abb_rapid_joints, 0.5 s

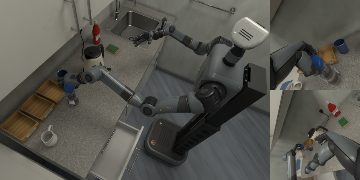R joints 9 43 -1 115 -99 51 -102, 539 -99 1239, 13 99 -8, 89 -15 -42, 96, tips 17 -13 122, 29 106 124, 6 107 125, -18 107 121. L joints 47 20 -4 60 0 -57 27, 804 338 1101, 26 9 -96, -92 -26 -28, 54, tips 16 -12 124, 26 -79 125, 6 -86 124, -15 -79 121. Torso joints 787. Camera 301 746 1950, 14 -55 -82, -90 -41 12
T_ROB_R: MoveAbsJ [9.3,42.8,-1.1,114.8,-99.5,50.6,-102.4], vmax, fine, tool0;
T_ROB_R: g_MoveTo 96.0;
T_ROB_R: Set_thumb [16.8,-12.7,121.9];
T_ROB_R: Set_index [29.1,105.9,123.5];
T_ROB_R: Set_middle [5.6,107.0,124.6];
T_ROB_R: Set_ring [-18.0,106.8,121.1];
T_ROB_L: MoveAbsJ [46.8,20.1,-4.4,60.5,0.4,-57.1,27.2], vmax, fine, tool0;
T_ROB_L: g_MoveTo 53.9;
T_ROB_L: Set_thumb [16.4,-12.0,123.6];
T_ROB_L: Set_index [26.5,-79.2,124.5];
T_ROB_L: Set_middle [5.6,-85.6,124.3];
T_ROB_L: Set_ring [-15.5,-79.5,121.1];
Set_torso [786.8];

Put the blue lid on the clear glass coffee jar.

T_ROB_R: MoveAbsJ [9.4,42.8,-1.1,114.7,-99.4,50.6,-102.5], vmax, fine, tool0;
T_ROB_L: MoveAbsJ [55.3,20.7,-4.7,48.0,5.6,-59.3,23.9], vmax, fine, tool0;
T_ROB_L: g_MoveTo 39.0;
T_ROB_L: Set_thumb [20.3,-52.9,112.0];
T_ROB_L: Set_index [24.6,-54.9,118.7];
T_ROB_L: Set_middle [5.6,-71.0,121.6];
T_ROB_L: Set_ring [-14.9,-72.8,120.1];
